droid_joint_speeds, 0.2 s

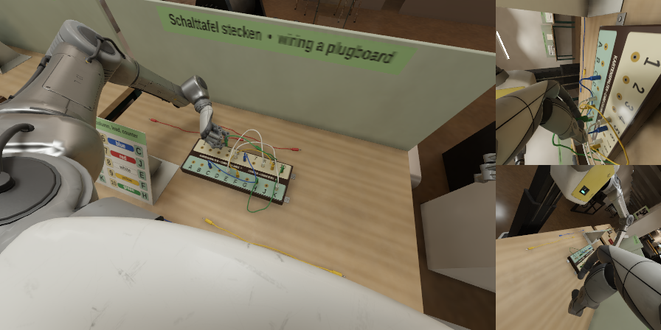R joints 48 103 -60 104 -38 71 69, 445 -399 1151, 19 6 -98, -32 95 0, 12, tips 16 31 122, 18 71 124, 7 47 80, -11 44 72. L joints 72 57 -122 70 -13 83 -35, 512 247 920, -2 -82 -57, 100 -2 0, 0, tips 18 -39 122, 19 -60 123, 7 -49 67, -11 -47 61. Torso joints 817. Base. Head 19 59. Camera 120 21 1499, 48 17 -86, 32 -95 0

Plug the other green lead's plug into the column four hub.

[0.00, -0.01, 0.00, -0.01, 0.00, 0.00, 0.00, 0.88, 0.000, 0.000, 0.000, 0.000, 0.000, 0.000, 0.000, 0.000, 0.000, 0.000, 0.000, 0.000, -0.15, -0.09, 0.03, -0.17, 0.03, 0.06, -0.12, 1.00, 0.000, -0.005, -0.002, 0.000, 0.000, 0.000, 0.000, 0.000, 0.000, 0.000, 0.000, 0.000, 0.000, 0.000, 0.000, 0.00, 0.00, 0.00]
